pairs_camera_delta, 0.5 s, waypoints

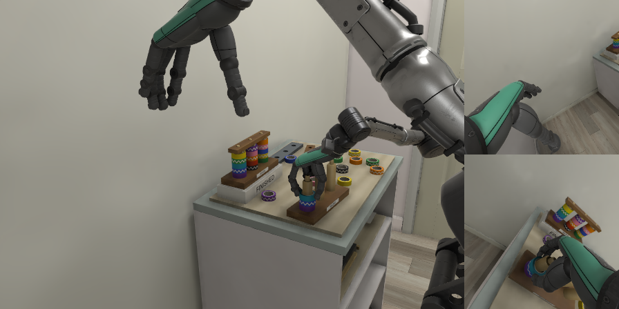R 194 99 986, 4 93 36, -80 -18 57, 36, tips 15 20 124, 24 71 125, 6 71 125, -10 43 56, -22 42 51. L -38 -67 487, 5 93 36, 83 16 -53, 96, tips 15 12 123, 21 -106 124, 4 -106 125, -13 -107 122, -28 -104 102. Base. Camera 532, -5 -93 -36

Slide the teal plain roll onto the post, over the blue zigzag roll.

R: position x=-1 y=-11 z=-3 grip=+15 thumb thumb_x=+0 thumb_y=-10 thumb_z=+0 index index_x=+0 index_y=+11 index_z=+0 middle middle_x=+0 middle_y=+10 middle_z=+0 ring ring_x=+0 ring_y=-1 ring_z=+4 little little_x=+0 little_y=-1 little_z=+3 | L: position x=+0 y=+0 z=+0 | base forward=+0 left=+0 turn_left=+0.0
